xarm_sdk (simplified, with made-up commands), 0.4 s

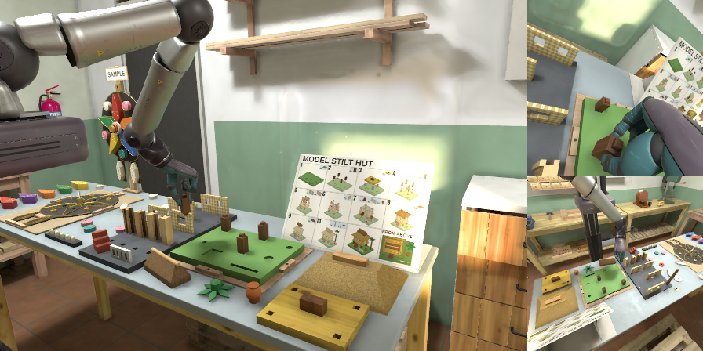R 495 43 143, -1 0 -100, 90 -43 0, 9, tips 15 29 124, 15 61 126, 7 45 63, -10 43 55, -22 42 51. Base. Camera -244 -718 455, 82 53 -23, 54 -84 -4
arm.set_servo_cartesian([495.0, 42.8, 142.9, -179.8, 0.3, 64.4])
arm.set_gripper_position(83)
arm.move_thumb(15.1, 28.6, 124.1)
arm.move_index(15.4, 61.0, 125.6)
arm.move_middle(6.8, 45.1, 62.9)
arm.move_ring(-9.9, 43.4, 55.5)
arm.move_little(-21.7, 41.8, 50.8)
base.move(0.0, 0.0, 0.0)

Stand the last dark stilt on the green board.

arm.set_servo_cartesian([514.8, 1.5, 85.6, -179.9, 0.1, 83.6])
arm.set_gripper_position(0)
arm.move_thumb(16.9, 45.6, 119.0)
arm.move_index(18.3, 43.7, 119.6)
arm.move_middle(6.7, 45.2, 63.0)
arm.move_ring(-10.3, 42.8, 55.6)
arm.move_little(-21.1, 41.2, 51.1)
base.move(-0.1, 0.0, 0.0)
